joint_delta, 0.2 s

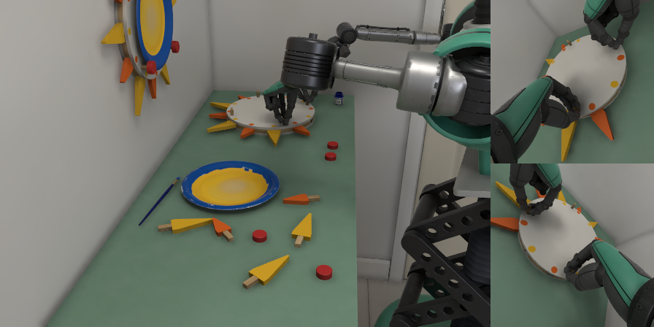R joints 53 67 -43 106 71 -59 5, 552 -283 50, 1 -1 -100, 90 44 0, 0, tips 14 41 123, 23 48 125, 6 58 127, -10 42 56, -22 41 51. L joints 107 11 -108 85 66 -50 58, 562 -110 45, 0 0 -100, -86 50 0, 1, tips 14 -35 125, 24 -52 124, 6 -50 123, -10 -42 57, -22 -41 51. Torso joints 191. Base. Camera 18 1131 603, 42 -78 -46, -89 -46 -3

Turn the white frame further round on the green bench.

R492501493557434482616500t502509497i499496499m500489495r500501499l500501499 L487516510454556537374499t502482495i499504499m500499501r500500500l500500500 B500500500
